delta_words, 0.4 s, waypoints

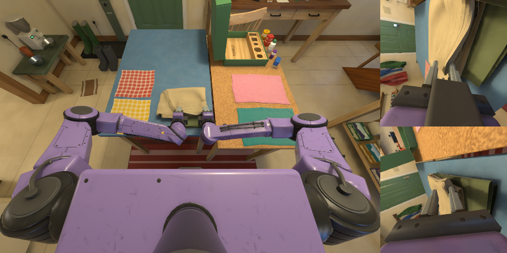R 85 622 371, -1 51 86, 1 86 -51, 28. L -59 622 369, -1 51 86, 0 86 -51, 29. Base. Head 0 66. Camera 1491, 0 91 41, 100 0 0

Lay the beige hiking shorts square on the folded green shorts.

R right 1 up 18 near 36 tipnear 15 L right 1 up 18 near 36 tipnear 14 B500500500
